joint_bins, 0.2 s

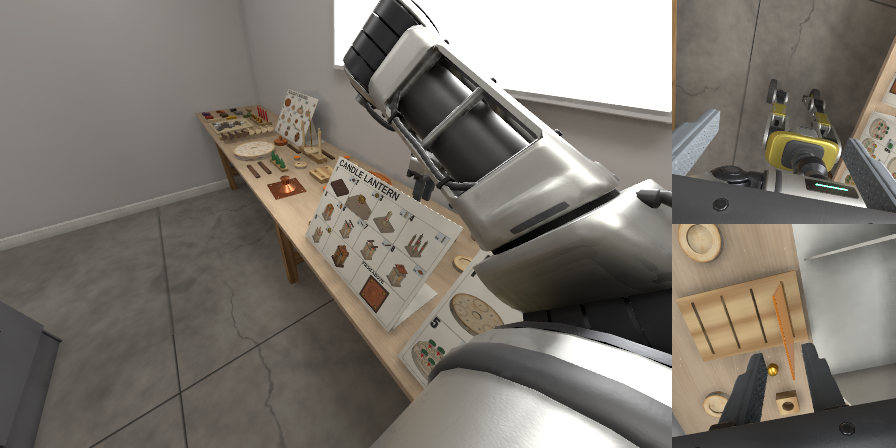R joints 114 6 117 84 61 66 102, 396 -529 1037, 0 0 -100, 0 100 0, 32. L joints 157 31 -107 84 146 -115 57, 305 152 1414, 0 0 -100, 0 -100 0, 110. Torso joints 489. Base. Head -35 40. Camera 110 -49 1372, 63 -44 -64, -57 -82 0

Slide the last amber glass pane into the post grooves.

121 129 135 128 133 120 130 75 128 128 128 128 128 128 128 255 128 128 128 128 128 128
